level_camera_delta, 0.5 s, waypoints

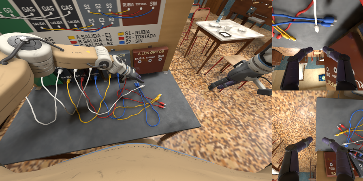R 362 326 250, -4 98 20, -98 0 -17, 27, tips 0 -22 146, 0 21 146. L 33 461 431, 58 75 31, -47 1 88, 27, tips 0 22 146, 0 -22 146. Base. Head 0 54. Camera 567, 0 81 58, 100 0 0

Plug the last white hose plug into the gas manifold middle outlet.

R500500500500500500501t500500500i500500500 L503551503501500499501t500500500i500499500 B500500500 E500500
